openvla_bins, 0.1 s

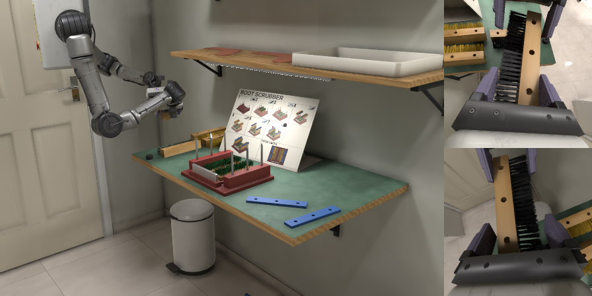R -251 -169 2038, -28 39 88, 92 -15 36, 90. L -297 -203 2142, 33 79 -51, -92 15 -36, 69. Base. Camera 638, -3 -95 -31

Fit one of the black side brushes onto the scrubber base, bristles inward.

128 128 128 128 128 128 156 128 128 128 128 128 128 155 128 128 128
